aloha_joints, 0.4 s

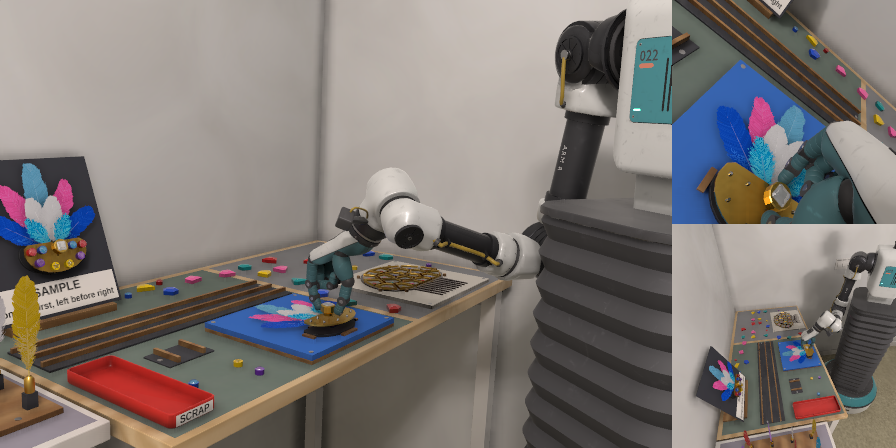R joints -3 8 113 -23 -89 56, 378 -352 55, 0 0 -100, 53 -85 0, 15, tips 16 27 124, 15 69 125, 6 45 70, -10 41 62, -22 41 55. Torso joints 388. Base. Camera 787 662 391, -37 -91 -18, -93 37 4
[-0.056, 0.147, 1.972, -0.403, -1.551, 0.980, 0.16, 0.016, 0.027, 0.124, 0.015, 0.069, 0.125, 0.006, 0.045, 0.070, -0.010, 0.041, 0.062, -0.022, 0.041, 0.055, 0.388, 0.000, 0.000, 0.000]

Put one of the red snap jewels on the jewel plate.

[-0.055, 0.147, 1.973, -0.402, -1.554, 0.980, 0.19, 0.015, 0.023, 0.124, 0.015, 0.071, 0.125, 0.006, 0.044, 0.072, -0.010, 0.039, 0.065, -0.021, 0.039, 0.058, 0.388, 0.000, 0.000, 0.000]
